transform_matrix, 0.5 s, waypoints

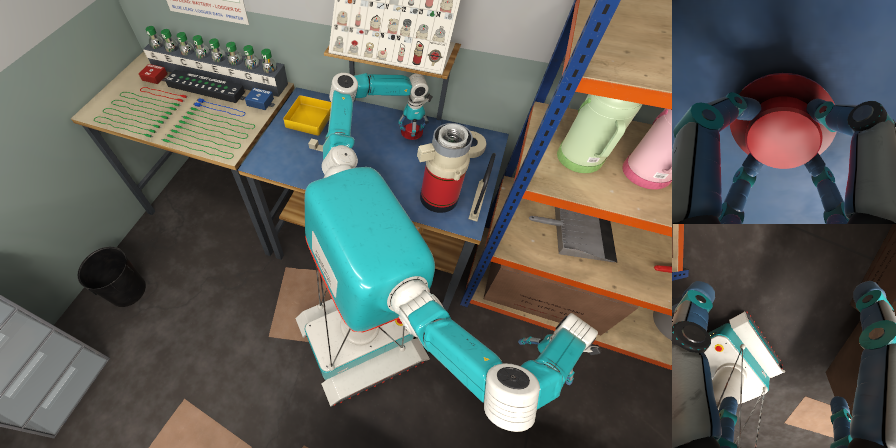R 335 -506 830, 0 -2 -100, -96 -30 0, 126, tips 0 -72 124, 72 0 123, 0 73 123, -73 0 123. L 487 492 795, -1 0 -100, 90 -44 -1, 51, tips 0 33 123, 33 0 123, 0 -32 123, -32 0 123. Base. Camera -256 -611 2019, 18 54 -82, 92 -40 -6
right matrix: 0.296 -0.955 0.004 0.335 -0.955 -0.296 -0.019 -0.506 0.020 0.002 -1.000 0.830; gripper: 0.126; thumb: 0.000 -0.072 0.124; index: 0.072 0.000 0.123; middle: 0.000 0.073 0.123; ring: -0.073 0.000 0.123
left matrix: 0.440 0.898 -0.005 0.487 0.898 -0.440 0.002 0.492 -0.001 -0.006 -1.000 0.795; gripper: 0.051; thumb: 0.000 0.033 0.123; index: 0.033 0.000 0.123; middle: 0.000 -0.032 0.123; ring: -0.032 0.000 0.123
base: 0.000 0.000 0.000

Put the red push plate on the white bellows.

right matrix: 0.295 -0.955 0.005 0.335 -0.955 -0.295 -0.020 -0.506 0.020 0.001 -1.000 0.830; index: 0.073 0.000 0.123; middle: 0.000 0.073 0.124
left matrix: 0.440 0.898 -0.015 0.410 0.898 -0.440 -0.003 0.388 -0.009 -0.012 -1.000 0.795; gripper: 0.037; thumb: 0.000 0.016 0.116; index: 0.008 0.000 0.113; middle: 0.000 -0.007 0.113; ring: -0.007 0.000 0.113
